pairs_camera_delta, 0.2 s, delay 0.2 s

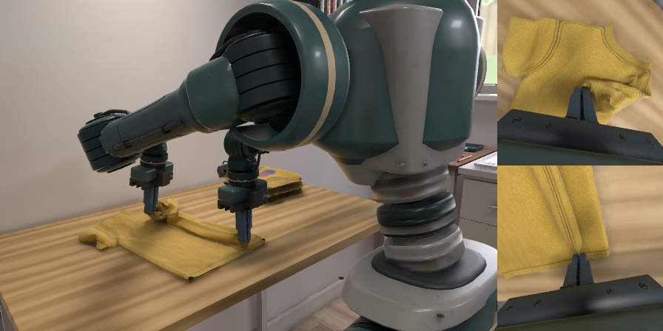R -10 156 867, 2 97 22, 68 -18 71, 2. L -254 112 1007, -14 95 30, 45 -21 87, 3. Base. Camera 1186, -2 -97 -23

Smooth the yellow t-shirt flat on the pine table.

R: position x=+1 y=+0 z=+1 rotation rx=+0.0 ry=+0.0 rz=+0.0 grip=+2 | L: position x=+1 y=+3 z=+0 rotation rx=+0.1 ry=-0.3 rz=+0.0 grip=+2
